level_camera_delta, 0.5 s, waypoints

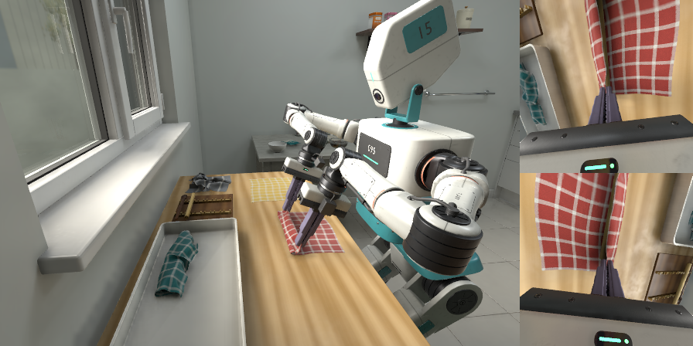R 89 449 874, -37 92 -12, -92 -38 -9, 2. L 109 449 666, -39 92 5, 92 38 9, 2. Base. Camera 485, -1 34 94, 100 1 0

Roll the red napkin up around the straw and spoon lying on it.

R512507501500500506501 L511507501500500505501 B500500500
